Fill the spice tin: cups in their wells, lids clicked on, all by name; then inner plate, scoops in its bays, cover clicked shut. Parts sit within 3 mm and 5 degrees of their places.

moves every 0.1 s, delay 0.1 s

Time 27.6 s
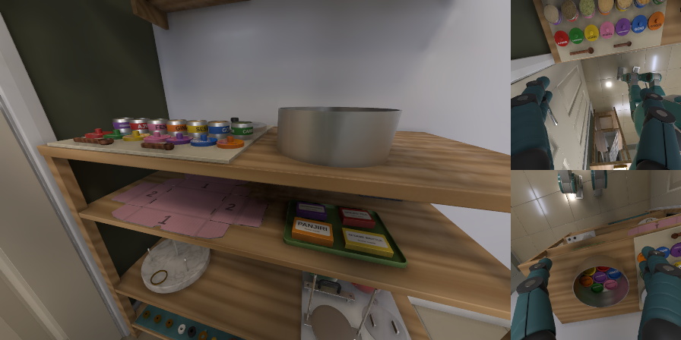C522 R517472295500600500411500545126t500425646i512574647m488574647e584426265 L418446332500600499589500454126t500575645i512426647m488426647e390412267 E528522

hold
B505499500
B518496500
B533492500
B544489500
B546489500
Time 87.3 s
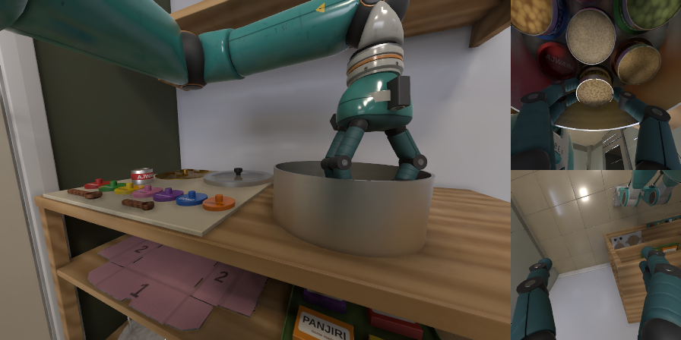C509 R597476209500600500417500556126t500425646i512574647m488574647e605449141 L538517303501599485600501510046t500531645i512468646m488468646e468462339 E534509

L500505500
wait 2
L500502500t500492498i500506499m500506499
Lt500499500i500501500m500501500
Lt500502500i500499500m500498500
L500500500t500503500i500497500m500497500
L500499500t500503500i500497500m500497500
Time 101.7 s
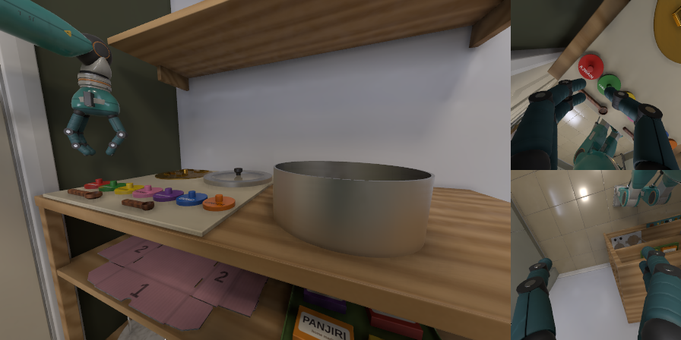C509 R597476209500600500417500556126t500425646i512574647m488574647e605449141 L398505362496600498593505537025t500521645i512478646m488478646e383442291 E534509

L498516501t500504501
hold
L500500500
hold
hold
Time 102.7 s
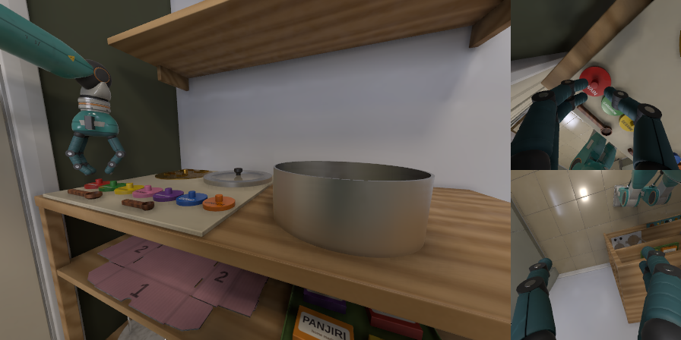C509 R597476209500600500417500556126t500425646i512574647m488574647e605449141 L396518364495600498592506539023t500521645i512481647m488480646e383443293 E534509

L500513500t500497500i500505500m500504500
L500507500t500497501i500504501m500504501
L500503500i500504500
Lt500496501i500505500m500505500
Lt500495500i500506500m500506500
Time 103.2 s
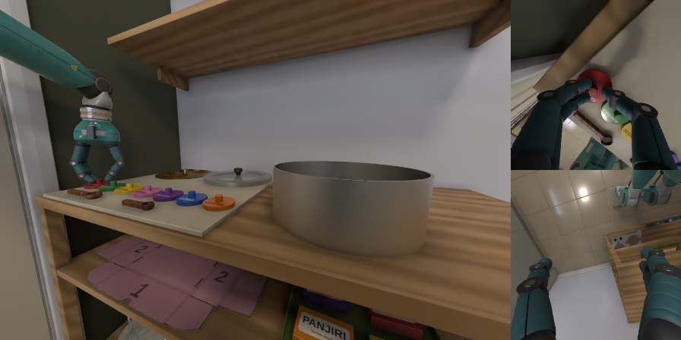C509 R597476209500600500417500556126t500425646i512574647m488574647e605449141 L397522364495600498592506539014t500516645i512487647m488485647e384443294 E534509

Lt500495500m500506500
Lt500495500i500500499m500501500
Lt500495500
Lt500496498i500505498m500505498
Lt500492496i500511497m500511496
Lt500487493i500516494m500516493
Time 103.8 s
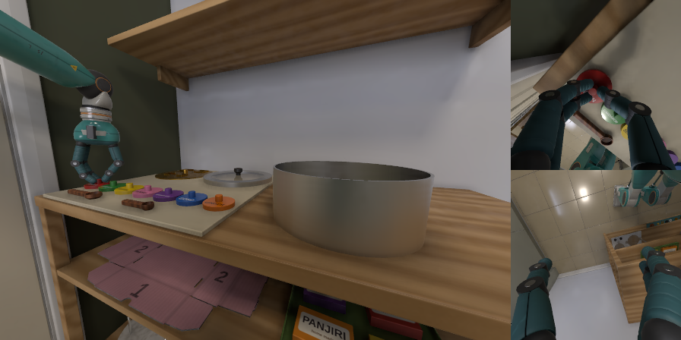C509 R597476209500600500417500556126t500425646i512574647m488574647e605449141 L396522364495600498592506539005t500510646i512488646m488488647e384443294 E534509

L500498500i500513495m500514494
L500489500t500486493
L503478499i500509496e497500494
L515475494500503500500i500510495e496500492
L529478488500508500500e497498492
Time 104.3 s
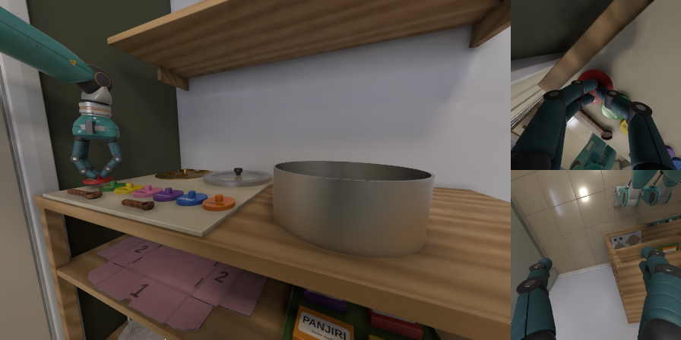C509 R597476209500600500417500556126t500425646i512574647m488574647e605449141 L397518363495600498592506539000t500510645i512494646m488491646e383443293 E534509

L540485482500511500500e498497493
L547490479500512499500e499499496
L549493479499513499500e500500501
L549493479499513500500e502501506
L549493479500512500500e503502509
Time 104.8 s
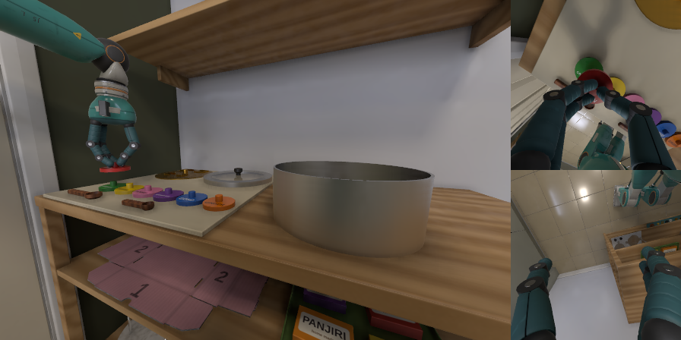C509 R597476209500600500417500556126t500425646i512574647m488574647e605449141 L418510354494600500598505520000t500509645i512494645m488491646e382442291 E534509

L549494478500512499500e505504513
L549493478499513499500
L549493478499513500500
L549493479499513500500
L549494479499513499500
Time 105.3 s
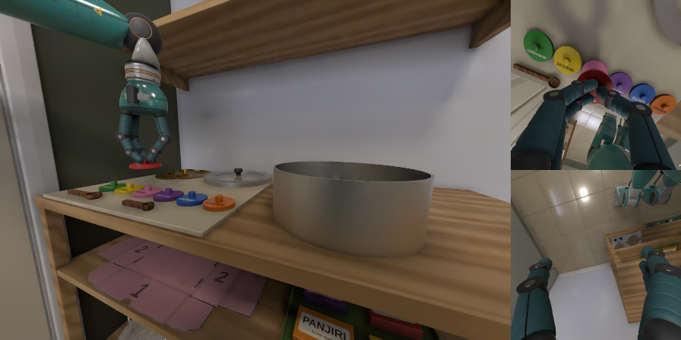C509 R597476209500600500417500556126t500425646i512574647m488574647e605449141 L444506342494600501600506497000t500509645i512494645m488491646e386444299 E534509

L549494478499513499500
L549493478500513500500
L549493478500512500500
L549493478499512499500
L549494478499513499500e545507536
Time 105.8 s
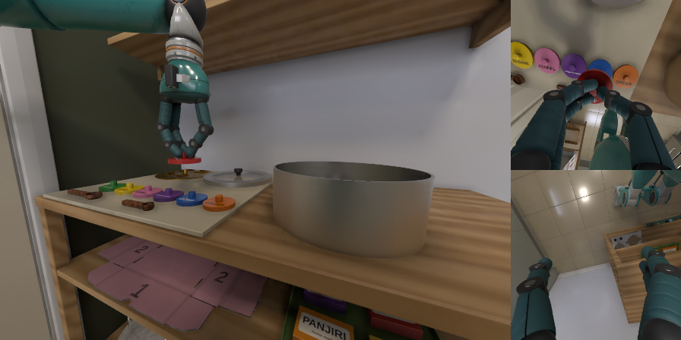C509 R597476209500600500417500556126t500425646i512574647m488574647e605449141 L470503330494600503596506473000t500509645i512495645m488491646e399449318 E534509

L549494478500513500500e549503533
L549495478500513500500e556505530
L549497478499513500500e557507526
L549499478499513499500e559504519
L548500478500513499500e558501513
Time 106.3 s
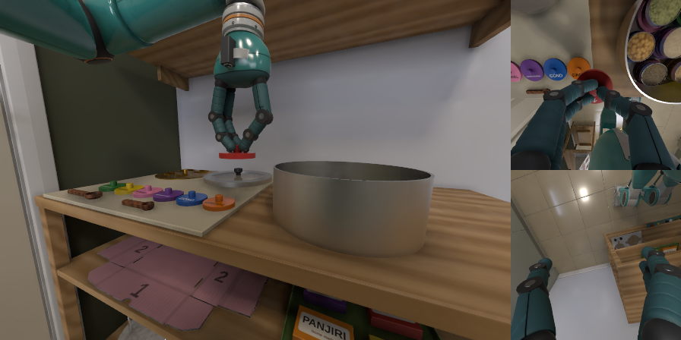C509 R597476209500600500417500556126t500425646i512574647m488574647e605449141 L493500320495600503588506453000t500509645i512495645m488491646e427452335 E534509

L546500479500512500500
L542500482500511500500
L532502486500508499500
L522504490500506499500
L513510494
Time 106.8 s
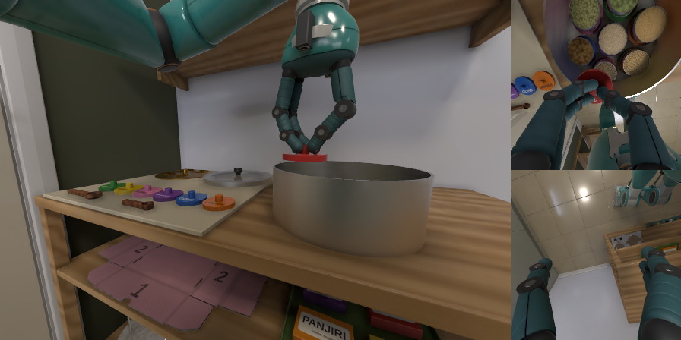C509 R597476209500600500417500556126t500425646i512574647m488574647e605449141 L519500308496600504574506434000t500509644i512495645m488491646e455453340 E534509

L506517497500502500500
L502523499
L500523500
L500514500
hold
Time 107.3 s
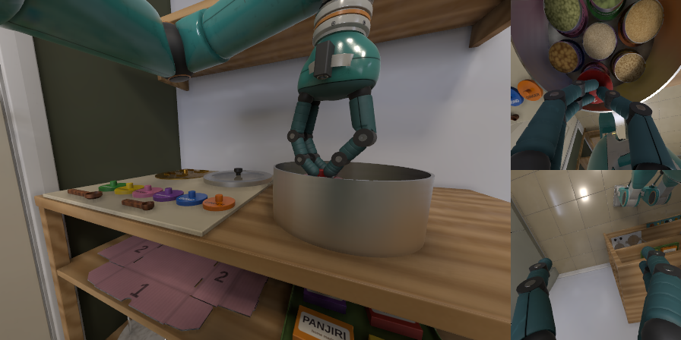C509 R597476209500600500417500556126t500425646i512574647m488574647e605449141 L523508307496600504572506431000t500509644i512496645m488491646e460458340 E534509

hold
L499500500
hold
L500500500
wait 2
L499504501
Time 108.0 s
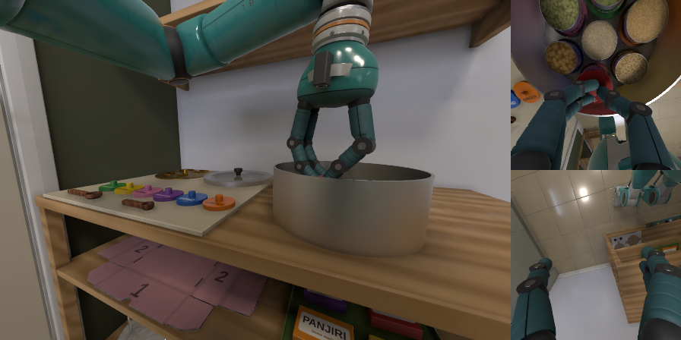C509 R597476209500600500417500556126t500425646i512574647m488574647e605449141 L523510307496600504572506431000t500509644i512496645m488491646e460459340 E534509

L498507501
L498509500
L499509500
L500509500
L500508500
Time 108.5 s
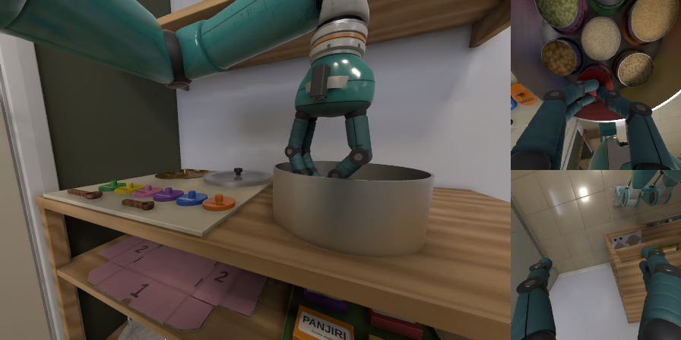C509 R597476209500600500417500556126t500425646i512574647m488574647e605449141 L522513307496600504572506431000t500509644i512496645m488491646e459461341 E534509

L500505500
hold
hold
L500507500
L500510500
L500512501
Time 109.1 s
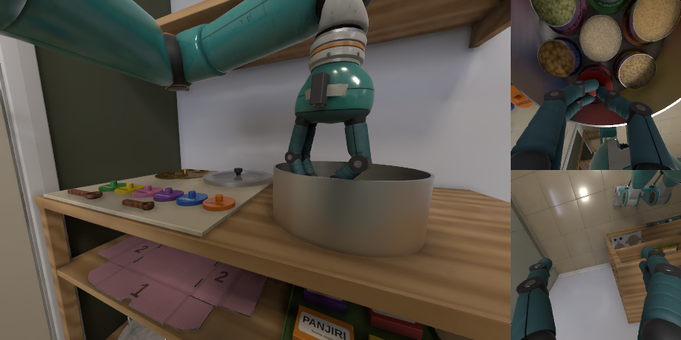C509 R597476209500600500417500556126t500425646i512574647m488574647e605449141 L522515307497600504572506431000t500509644i512496644m488491646e459462341 E534509

L499513501
L499515501e498504501
L499516501
L499517501
L499518502
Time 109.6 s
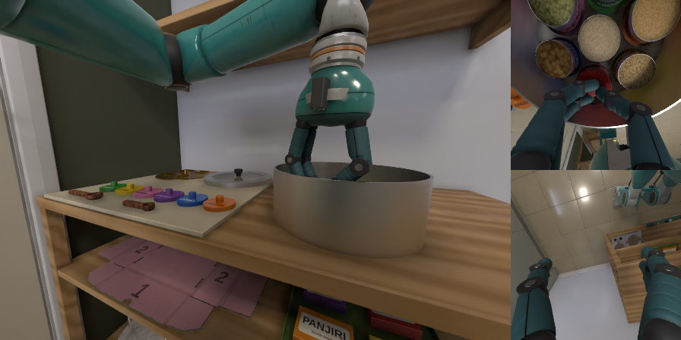C509 R597476209500600500417500556126t500425646i512574647m488574647e605449141 L523516307497600504572505431000t500508643i512496644m488490645e459462341 E534509

hold
hold
L498510502t500491496i500506498m500512497
L498503502t500499499i500497500m500504499
L499500501t500509502i500488502m500495501
L499499501t500512502i500485502m500491501
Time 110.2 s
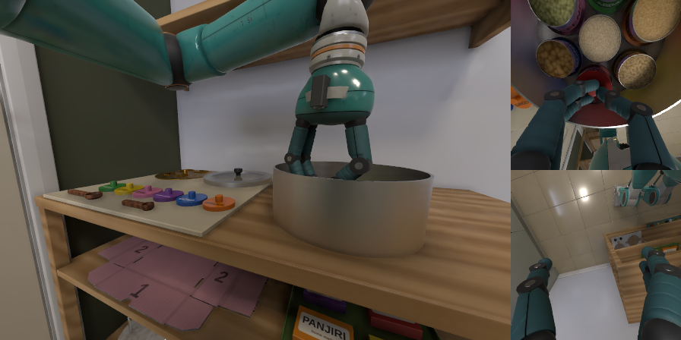C509 R597476209500600500417500556126t500425646i512574647m488574647e605449141 L522515307496600504572505431000t500508643i512496644m488490646e459462341 E534509

Lt500513503i500483503m500491501
L499497500t500511502i500485502m500492501
L500488499t500509502i500494501m500497500
L500478500t500503501i500500501m500499500
L498472501500499500500t500498500i500503500m500501500
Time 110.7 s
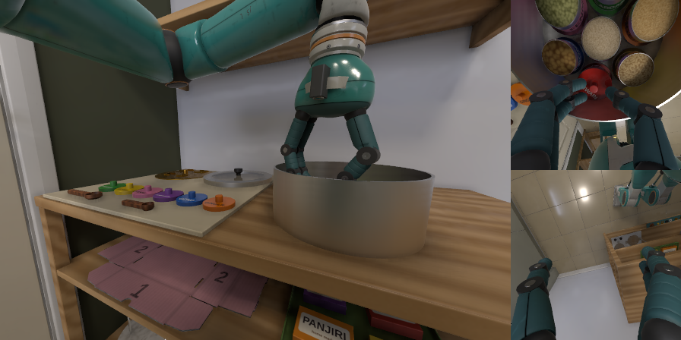C509 R597476209500600500417500556126t500425646i512574647m488574647e605449141 L522512307496600504572506431028t500523646i512478647m488480647e459460340 E534509

L494474503500497500500
L486482507500494500500m500501500
L476492511500490500500
L466498516500487500500
L459500519499484500500e448496495
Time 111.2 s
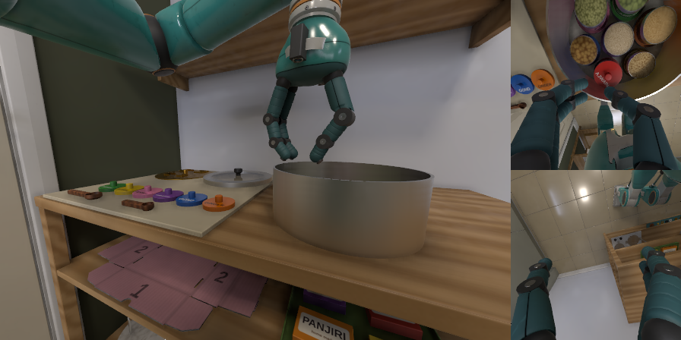C509 R597476209500600500417500556126t500425646i512574647m488574647e605449141 L514502310496600504580506440023t500521646i512481647m488481647e452455340 E534509

L456500520499482500500e445494490
L455500520500482501500i500499500e445494486
L455501520500482501500
L456500521500482500500
L455500521500482500500
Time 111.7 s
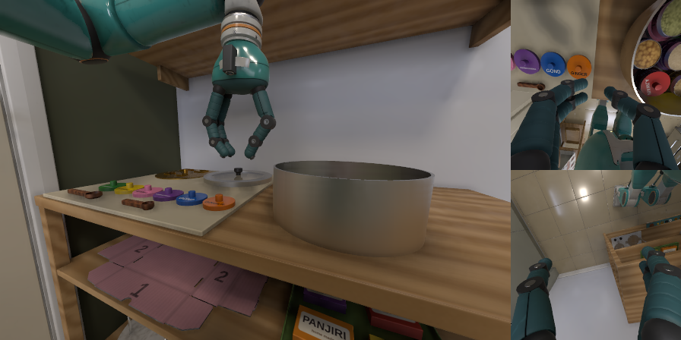C509 R597476209500600500417500556126t500425646i512574647m488574647e605449141 L493502320495600502594505465023t500521646i512480647m488481647e423452334 E534509

L455500521500482501500t500501500m500499500
L455500520500482501500
L455500521501482500500
L455500521501482500500
L455500520500482501500i500499500m500499500
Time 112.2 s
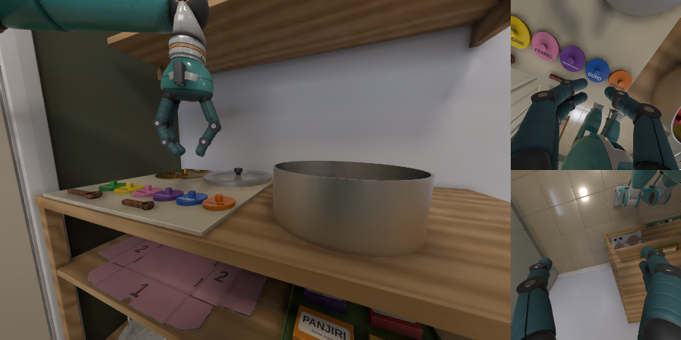C509 R597476209500600500417500556126t500425646i512574647m488574647e605449141 L466502332495600500600505502025t500522646i512480647m488480647e398448317 E534509

L455500520500482501500
L455500521500483500500e481494471
L455500521500482500500e484496474
L455500521501482501500t500501500i500499500e488496477
L454500520501482501500e491496480
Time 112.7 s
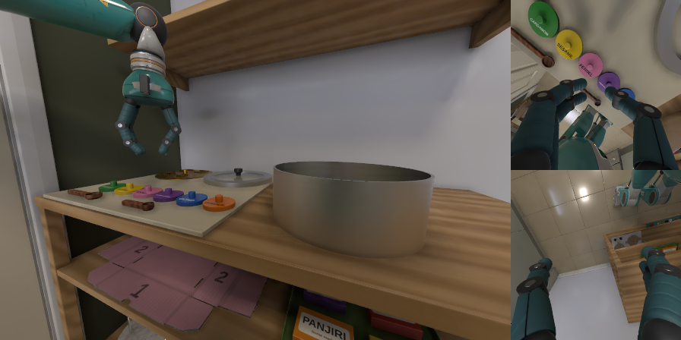C509 R597476209500600500417500556126t500425646i512574647m488574647e605449141 L442502343495600498593505535026t500522646i512479647m488479647e386444300 E534509

L455500520500482501500
L455500520500482500500
L455502520500483500500m500499500
L459508518501484501500
L465517516501486501500
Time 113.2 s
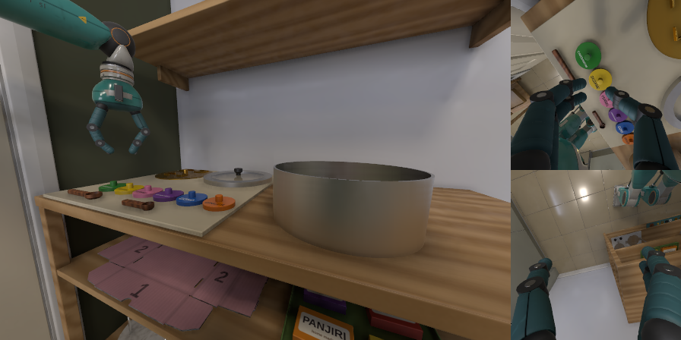C509 R597476209500600500417500556126t500425646i512574647m488574647e605449141 L418503354496600496577505564027t500523646i512478647m488479647e383442292 E534509

L478523510500491501500e499503501
L492523504
L499514501
hold
L500500499501500500500
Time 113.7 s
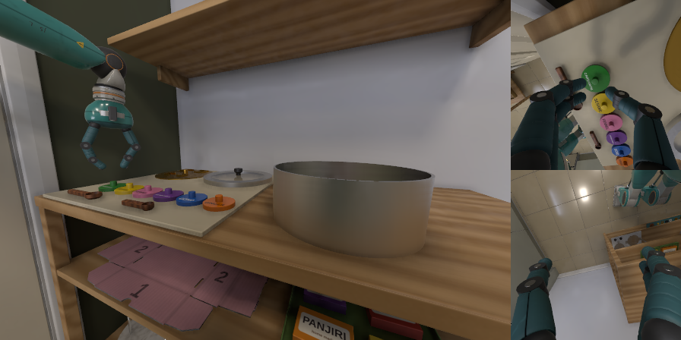C509 R597476209500600500417500556126t500425646i512574647m488574647e605449141 L410512358496600496570506572028t500523646i512478647m488478647e383443292 E534509

hold
hold
hold
L501508500t500499500i500501500m500502500
L501515500t500497500i500504500m500504500
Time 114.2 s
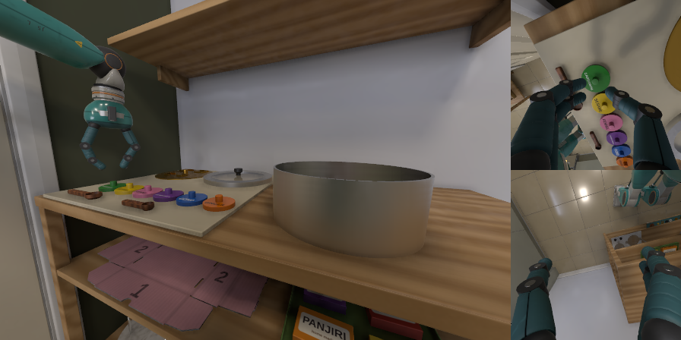C509 R597476209500600500417500556126t500425646i512574647m488574647e605449141 L410512358496600497570505572028t500523646i512478647m488478647e383443292 E534509

L501519500t500495498i500504499m500504499
L500518500t500496500i500504500m500503500
L500516500499500500500t500495500i500505500m500505500
L500513500i500505500
L500507500t500495500i500505500m500505500
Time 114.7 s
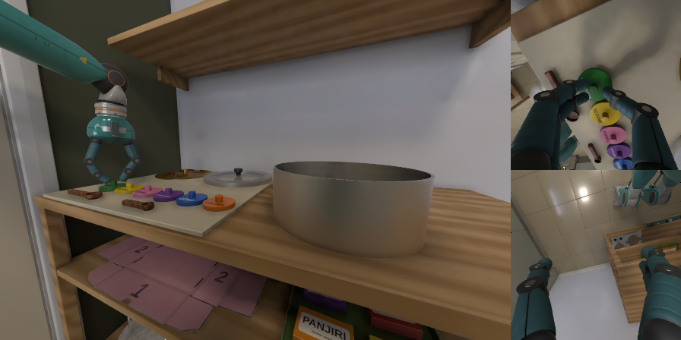C509 R597476209500600500417500556126t500425646i512574647m488574647e605449141 L411522358496600496570506572016t500517646i512484647m488483647e384443294 E534509

L500502500t500495500i500505500m500505500
Lt500495500i500505500m500505500
Lt500495500i500505500m500501500
Lt500495500i500501500
Lt500499500i500501499m500502499
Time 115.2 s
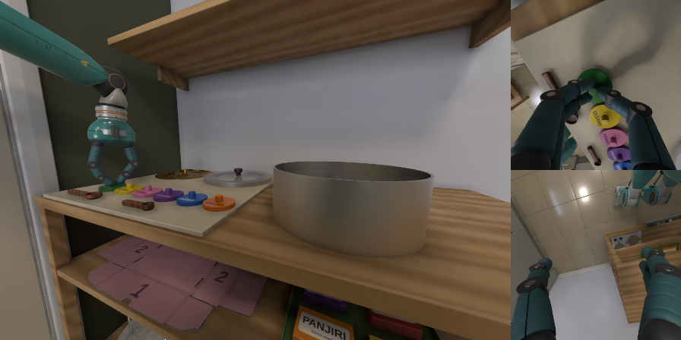C509 R597476209500600500417500556126t500425646i512574647m488574647e605449141 L411523358496600496570506572005t500511646i512489647m488487647e384443294 E534509

Lt500495497i500506497m500507497
Lt500489494i500511495m500512495
Lt500485492i500514494m500514494
Li500512495
L500498500
L500488500
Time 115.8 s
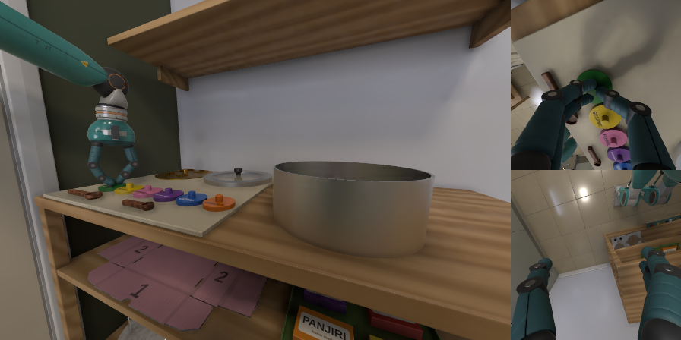C509 R597476209500600500417500556126t500425646i512574647m488574647e605449141 L411523358496600496570506572000t500509644i512493645m488490646e384443294 E534509

L503478500500501500500
L517475497500505500500e498501497
L533477493500509500500e500503503
L545483491500512500500e504504511
L551489490500514500500
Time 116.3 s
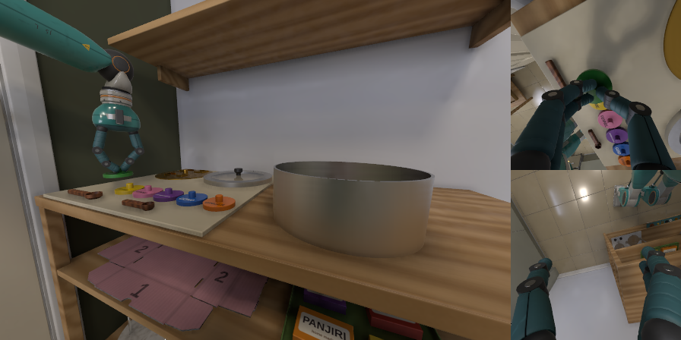C509 R597476209500600500417500556126t500425646i512574647m488574647e605449141 L416514357496600496573506568000t500509644i512493645m488490646e383443294 E534509

L553492490500516500500
L553492490499516499500
L553492489499515499500
L553492489500515500500
L553492489500515500500
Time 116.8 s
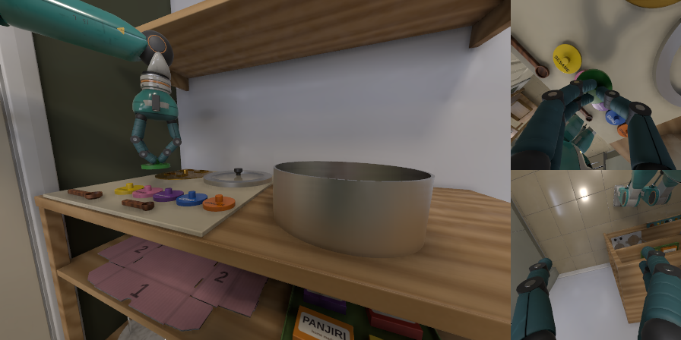C509 R597476209500600500417500556126t500425646i512574647m488574647e605449141 L443508351495600497589506546000t500509644i512493645m488490646e389446306 E534509

L554492489499515499500
L554492489499515499500
L553492489500515500500e537508533
L553492489500515500500e541506531
L553492489500515500500e545506529
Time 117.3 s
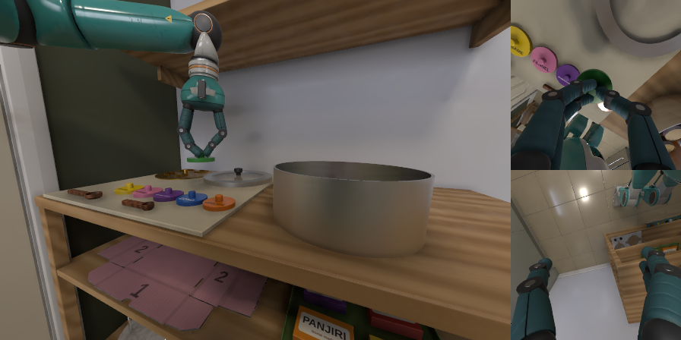C509 R597476209500600500417500556126t500425646i512574647m488574647e605449141 L474503345494600499598506516000t500509644i512493645m488490646e406451324 E534509

L553493489500516500500e546504525
L553494489500516499500
L553496489499515499500
L553499489500515500500
L553500489500516500500
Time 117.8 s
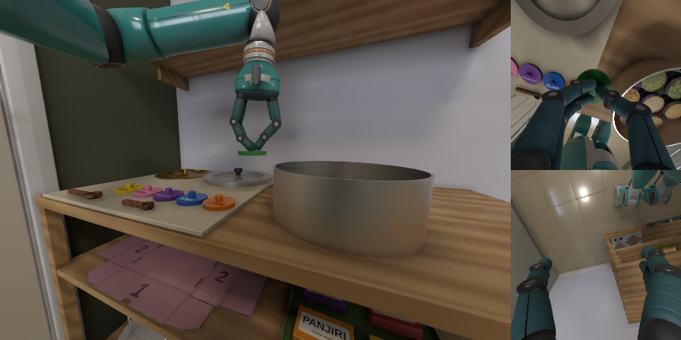C509 R597476209500600500417500556126t500425646i512574647m488574647e605449141 L500500339494600501599506490000t500509644i512493645m488490646e432453337 E534509

L553500489500515500500
L553500489500515499500
L553500489500515499500e552500497
L551500490501515499500e550498494
L547502490501514499500e546499491
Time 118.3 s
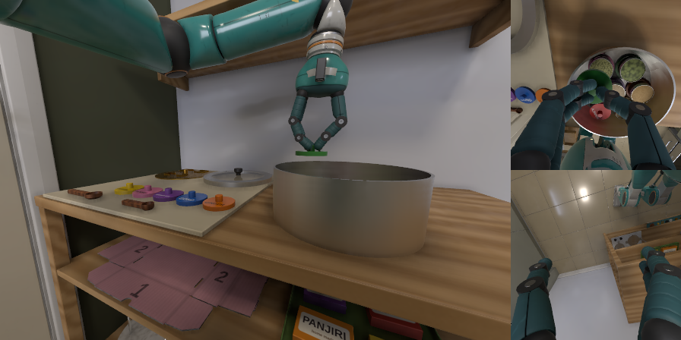C509 R597476209500600500417500556126t500425646i512574647m488574647e605449141 L528499333494600501592506462000t500509644i512493645m488490646e461455340 E534509

L537510492500511500500
L525518495500507500500
L512524498500504499500
L503524500
L500515500
